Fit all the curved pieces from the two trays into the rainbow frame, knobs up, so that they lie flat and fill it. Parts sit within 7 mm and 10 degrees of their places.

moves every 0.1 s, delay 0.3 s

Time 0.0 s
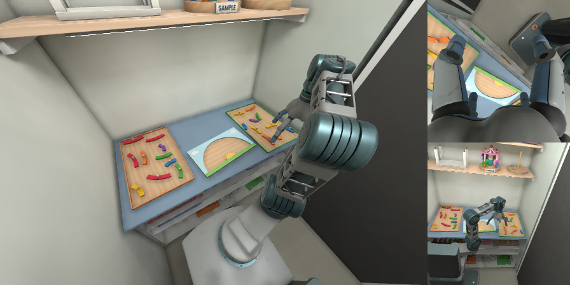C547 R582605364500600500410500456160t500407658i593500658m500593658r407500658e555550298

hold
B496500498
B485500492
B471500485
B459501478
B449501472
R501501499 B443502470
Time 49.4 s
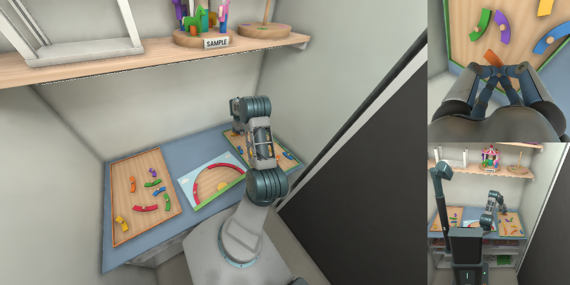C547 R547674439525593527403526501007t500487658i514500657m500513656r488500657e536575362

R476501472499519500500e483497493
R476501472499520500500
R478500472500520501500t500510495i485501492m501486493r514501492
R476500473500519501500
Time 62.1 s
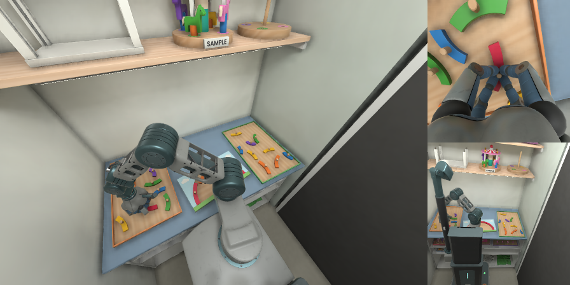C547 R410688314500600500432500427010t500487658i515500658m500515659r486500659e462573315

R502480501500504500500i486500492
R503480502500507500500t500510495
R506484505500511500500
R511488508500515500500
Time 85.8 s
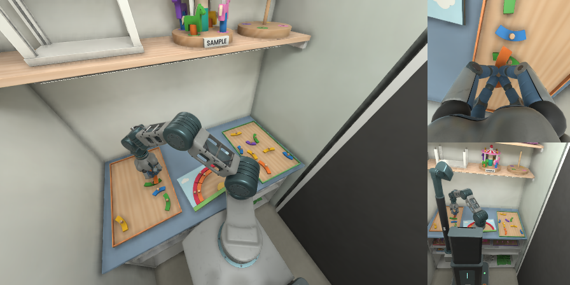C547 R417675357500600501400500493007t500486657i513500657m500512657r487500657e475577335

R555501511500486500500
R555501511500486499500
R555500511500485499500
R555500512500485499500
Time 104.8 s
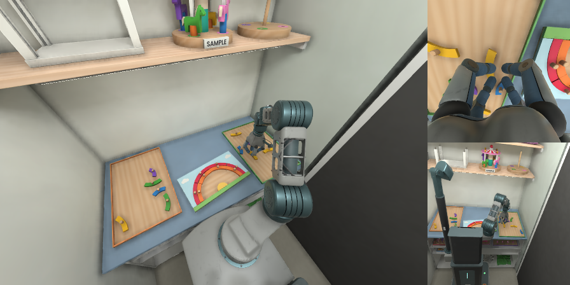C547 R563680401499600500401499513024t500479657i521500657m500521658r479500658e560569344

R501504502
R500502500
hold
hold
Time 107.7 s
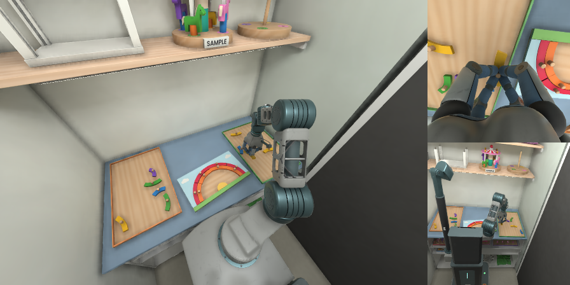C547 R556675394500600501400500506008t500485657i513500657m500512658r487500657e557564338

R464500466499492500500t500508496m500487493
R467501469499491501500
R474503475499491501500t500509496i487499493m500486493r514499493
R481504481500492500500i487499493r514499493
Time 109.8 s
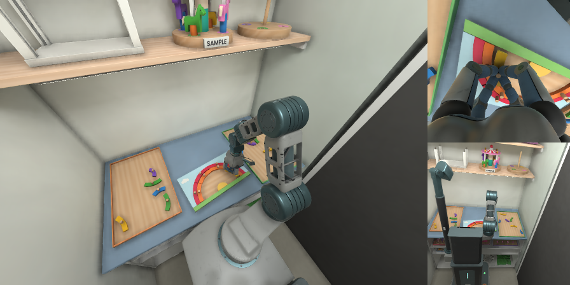C547 R527683367499600500403499477007t500486657i513500657m500512658r487500657e544559329

R506505502501500500500i487499492m499486492r514499492
R503504501i487499493m499486492r514499492
Ri487499493m499486492r514499492
Ri487499493m499486492r514499492
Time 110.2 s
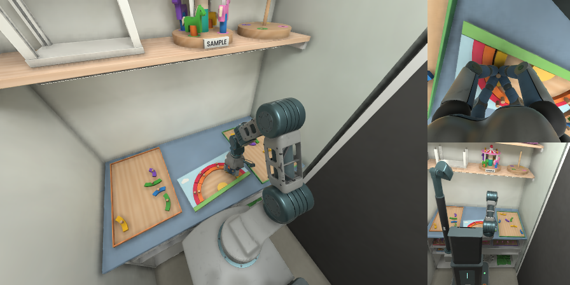C546 R528686367499600500403499477007t500486657i513500657m500512658r487500657e544561331

R500501500i487499493m499486492r514499492
Ri487499493m499485492r514499492
Ri486499493m499485492r515498492
Rt500505498i493499496m500493496r507499496
Rt500501500i500500499m500501500r499500500
Rt500498500i502500500m500502500r498500500
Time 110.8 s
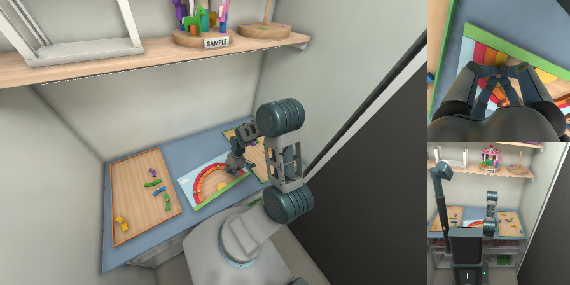C547 R529687367499600501403499477007t500486657i513500657m500512657r487500657e544561331

Rt500496500i504500500m500504500r496500500
Rt500493499i506500500m500509499r493500499
Rt500494500r493500500
Rt500497501i504500501m500505500r495500500
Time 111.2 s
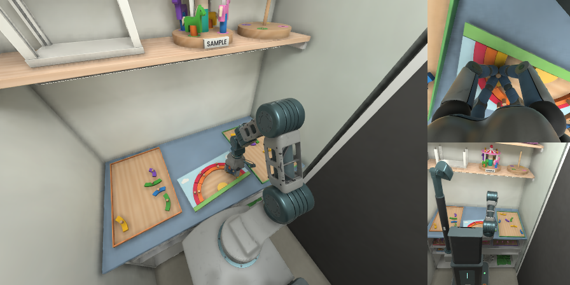C547 R529687367499600501403499477010t500485657i515500657m500514658r485500658e544561331

hold
R500498500
R500494500
R501489501500499500500
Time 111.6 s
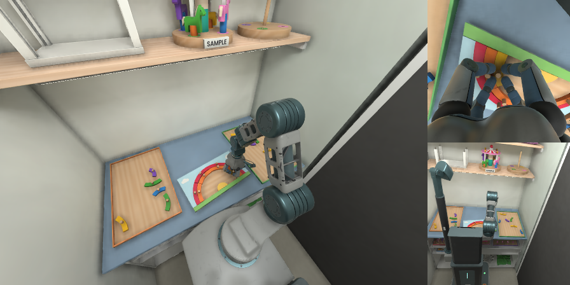C547 R529687367499600501403499477024t500478657i520500657m500521657r479500657e544561331

R501485504500497500500
R502484511500494500500
R503487519500491500500
R505493529501490500500
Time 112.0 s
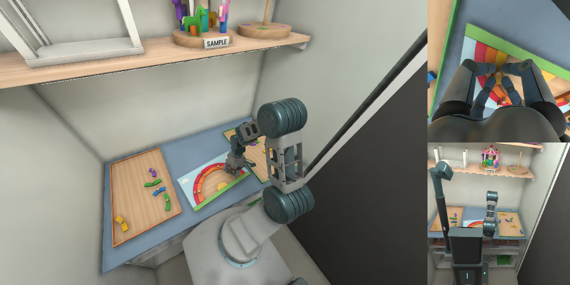C547 R529685367499600501403499476024t500478658i521500658m500521657r478500657e545560329

R506498538501489501500
R507500545501488501500
R509501550501488500500
R509501552502488500500
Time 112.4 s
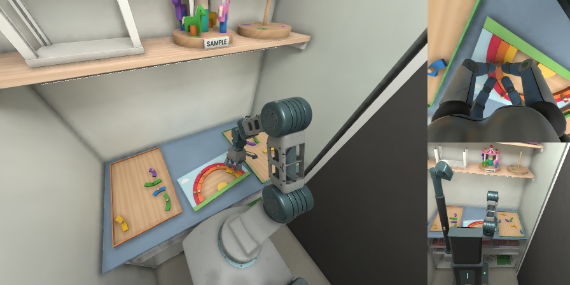C547 R530679375499600501406499466024t500478658i521500658m500521657r478500657e547559330

R509501553502488500500
R509500552502488500500
R509500552502489500500
R509501552502489500500
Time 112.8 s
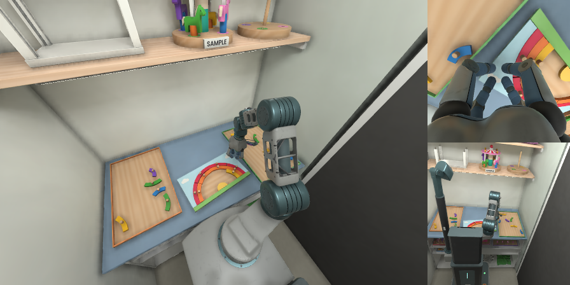C547 R534679395497600502414499450024t500478658i521500658m500521657r478500657e547565342

R509501552502488500500e501529530
R508501552502488500500
R509500552502488500500
R508500552502488500500
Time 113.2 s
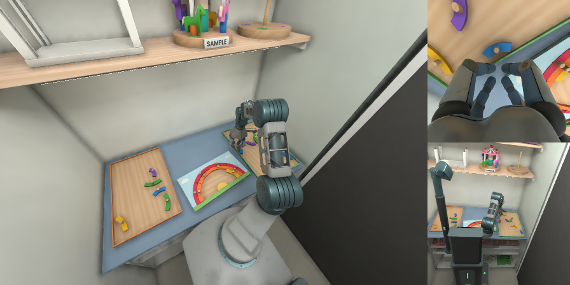C547 R538679417496600503423499436024t500478658i521500658m500521657r478500657e547575355

R508501549502488500500
R507502541503489500500
R505503532503490500500
R504504522502492500500
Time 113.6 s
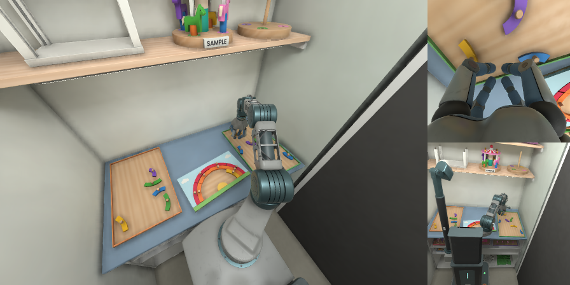C547 R541679436496600503435500424024t500478658i521500658m500521657r478500657e547589369

R502506513502494500500
R501505507501496500500
R501503503
hold
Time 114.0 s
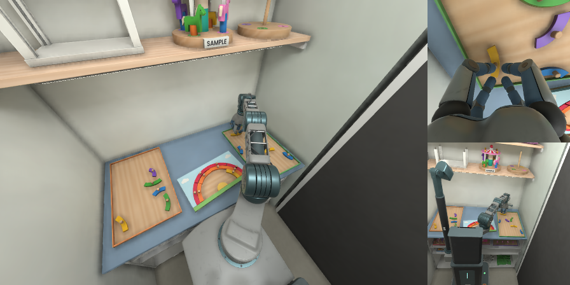C547 R544680452495600504448501414024t500478658i521500658m500521657r478500657e544603378

hold
hold
hold
hold
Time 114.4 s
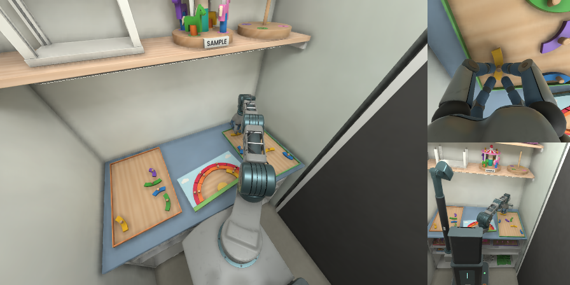C547 R544682454494600505452502412024t500478658i521500658m500521657r478500657e544607380

R499507500
R499512500
R499514500500499500500
R500511501t500506500i495500500m500495500r505500500
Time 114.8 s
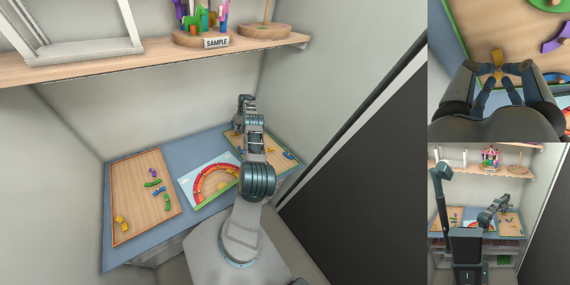C547 R544682454494600505452502413024t500478658i521500658m500521657r478500657e544607380

R500508500
R500506500t500506500i494500500m500495500
Rt500506500i494500500m500495500r505500500
Rt500506500i495500500m500495500r505500500
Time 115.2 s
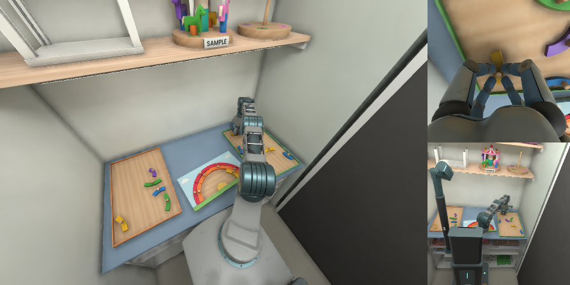C547 R544687454494600505452502412020t500481658i519500658m500520658r480500657e543610380

Rt500506499i495500500m500495500r505500500
Rt500503498i497500498m500497498r503500498
R500499500t500506496i492500495m500491495r508500495
R500496500t500510494i486500492m500485491r514500492
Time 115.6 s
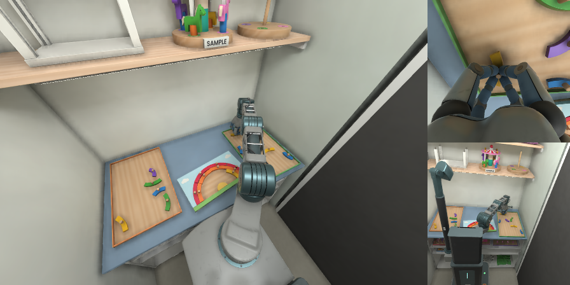C547 R544688454494600505452502412010t500486658i513500658m500515658r484500658e543610380

R500488500t500511494i485500492m500484491r515500492
R500483499500501500500i486500492
R499480497500503500500
R496479493500506500500t500510495
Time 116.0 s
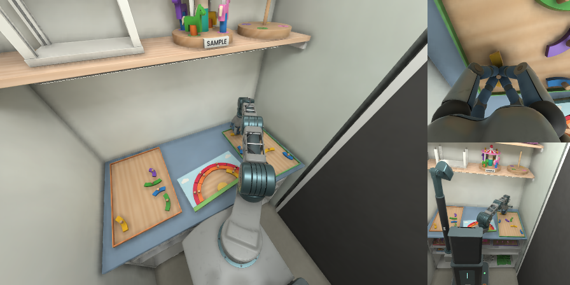C547 R544686454494600505452502412007t500488657i512500657m500514657r485500657e543610380

R492482486500511500500
R489487478500515500500e503465480
R484492467500517500500e502462473
R480495458500517500500
